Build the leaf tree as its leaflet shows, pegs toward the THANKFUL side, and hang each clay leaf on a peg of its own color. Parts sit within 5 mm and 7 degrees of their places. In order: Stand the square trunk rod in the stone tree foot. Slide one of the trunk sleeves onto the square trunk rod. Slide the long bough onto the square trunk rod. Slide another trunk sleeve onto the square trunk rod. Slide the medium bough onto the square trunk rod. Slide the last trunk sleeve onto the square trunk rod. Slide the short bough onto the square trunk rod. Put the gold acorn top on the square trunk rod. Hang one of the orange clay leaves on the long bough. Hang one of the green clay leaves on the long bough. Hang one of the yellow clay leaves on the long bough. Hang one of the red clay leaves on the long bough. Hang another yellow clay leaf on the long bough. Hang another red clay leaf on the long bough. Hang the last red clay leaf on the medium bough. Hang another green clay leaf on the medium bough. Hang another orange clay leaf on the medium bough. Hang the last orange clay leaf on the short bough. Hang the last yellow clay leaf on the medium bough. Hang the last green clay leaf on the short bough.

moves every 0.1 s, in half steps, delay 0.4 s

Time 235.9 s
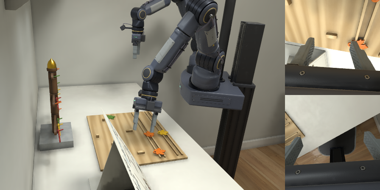C520 R495576613500600500513500599110e553487656 L509625478492592462596517522063e553503496

L508518498
L503504501
L501498502
hold
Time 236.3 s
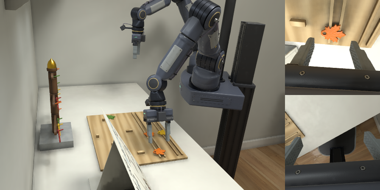C520 R495576613500600500513500599110e553487656 L523631471510594468595500530063e556507492

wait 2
L502514496
L504528491
L504532491
L505528493
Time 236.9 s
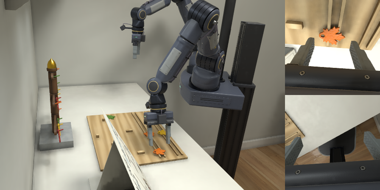C520 R495576613500600500513500599110e553487656 L524633471510594467595500530063e555509491

L504516495500500500500
hold
hold
L501496502500500500486
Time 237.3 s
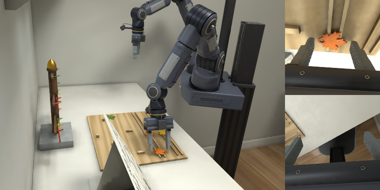C520 R495576613500600500513500599110e553487656 L524639469510594467595500530063e553513488

hold
hold
L503498501
hold
hold
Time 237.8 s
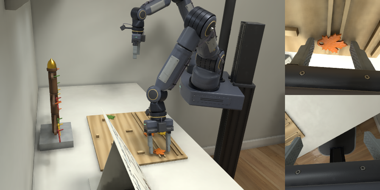C520 R495576613500600500513500599110e553487656 L524641468510594468595500531063e552514488

L501498502500500500494
hold
hold
hold
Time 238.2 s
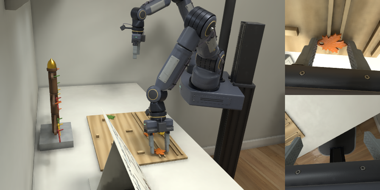C520 R495576613500600500513500599110e553487656 L524640468511594468595500531053e552514488

L501480502498500501500
L494462501498500504500
L471456503495500515500
L450460501492500526500
L437464499490500531500
L433468500490500534500e506488506
